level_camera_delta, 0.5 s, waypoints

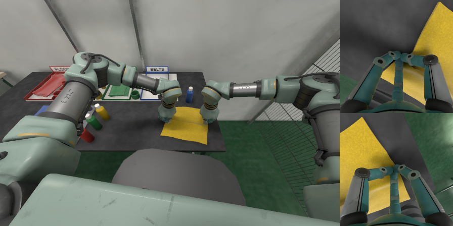R 213 547 354, 15 99 0, 44 -7 -90, 6, tips 0 -18 141, 8 -5 147, -2 -6 146. L -30 548 367, -15 99 1, 54 7 84, 9, tips 0 18 141, 8 8 147, -1 8 145. Base. Head 8 52. Camera 1383, 0 79 61, 100 0 0

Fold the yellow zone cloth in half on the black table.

R493507502500499501494t500497506i495507499m502506501 L504505500499501499524t500497498i466507477m526507480 B500500500
